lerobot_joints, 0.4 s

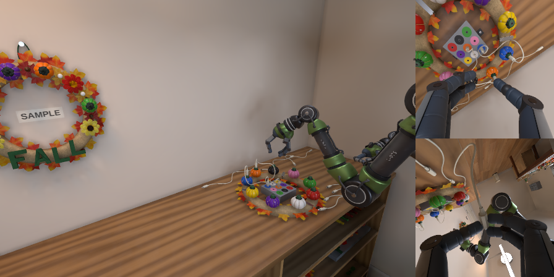R joints 16 -24 133 62 -84 -150, 320 -61 172, -16 96 -24, -93 -7 35, 5, tips 0 -11 129, 12 12 131, -12 9 130. L joints 3 14 128 -25 -92 -145, 567 287 233, 32 -1 -95, 67 71 22, 30, tips 0 24 145, 12 -23 146, -12 -23 147. Torso joints 612. Base. Camera -94 1071 630, 81 -49 -31, -53 -85 -3
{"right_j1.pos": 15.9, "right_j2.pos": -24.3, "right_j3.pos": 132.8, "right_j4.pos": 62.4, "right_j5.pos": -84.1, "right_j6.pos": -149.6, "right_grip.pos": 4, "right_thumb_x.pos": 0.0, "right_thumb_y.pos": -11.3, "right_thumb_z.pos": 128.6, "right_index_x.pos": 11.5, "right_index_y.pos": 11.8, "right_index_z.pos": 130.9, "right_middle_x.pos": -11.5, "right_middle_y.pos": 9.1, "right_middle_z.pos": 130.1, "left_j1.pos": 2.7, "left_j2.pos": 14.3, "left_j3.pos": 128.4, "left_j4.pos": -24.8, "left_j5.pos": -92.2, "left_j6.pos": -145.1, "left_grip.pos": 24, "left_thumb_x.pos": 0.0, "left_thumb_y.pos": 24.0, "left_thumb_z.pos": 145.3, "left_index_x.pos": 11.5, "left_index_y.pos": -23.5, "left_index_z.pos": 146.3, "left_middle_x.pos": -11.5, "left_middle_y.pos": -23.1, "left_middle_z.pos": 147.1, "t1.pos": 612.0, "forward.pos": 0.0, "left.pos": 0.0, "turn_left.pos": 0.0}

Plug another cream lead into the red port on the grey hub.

{"right_j1.pos": 15.9, "right_j2.pos": -24.2, "right_j3.pos": 132.8, "right_j4.pos": 62.4, "right_j5.pos": -84.1, "right_j6.pos": -149.6, "right_grip.pos": 0, "right_thumb_x.pos": 0.0, "right_thumb_y.pos": -4.1, "right_thumb_z.pos": 125.0, "right_index_x.pos": 11.5, "right_index_y.pos": 3.0, "right_index_z.pos": 125.8, "right_middle_x.pos": -11.5, "right_middle_y.pos": 1.2, "right_middle_z.pos": 125.0, "left_j1.pos": 2.7, "left_j2.pos": 14.2, "left_j3.pos": 128.5, "left_j4.pos": -24.8, "left_j5.pos": -92.2, "left_j6.pos": -145.1, "left_grip.pos": 24, "left_thumb_x.pos": 0.0, "left_thumb_y.pos": 24.8, "left_thumb_z.pos": 145.4, "left_index_x.pos": 11.5, "left_index_y.pos": -23.9, "left_index_z.pos": 146.3, "left_middle_x.pos": -11.5, "left_middle_y.pos": -23.0, "left_middle_z.pos": 147.2, "t1.pos": 612.0, "forward.pos": 0.1, "left.pos": -0.1, "turn_left.pos": 0.0}
